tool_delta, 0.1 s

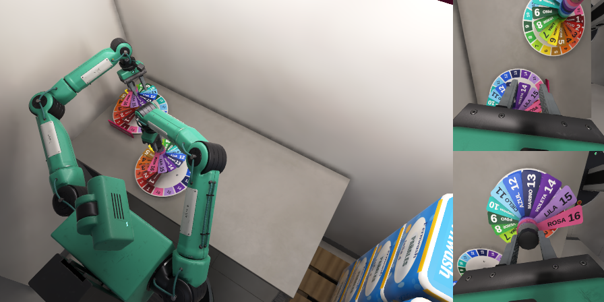R -304 1150 766, -1 100 -1, -32 -1 -95, 36. L -400 1080 1016, 17 97 -19, -75 0 -66, 41. Base. Camera 1371, 0 84 54, 100 1 0

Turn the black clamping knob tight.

R501500500500500500514 L500500500 B500500500
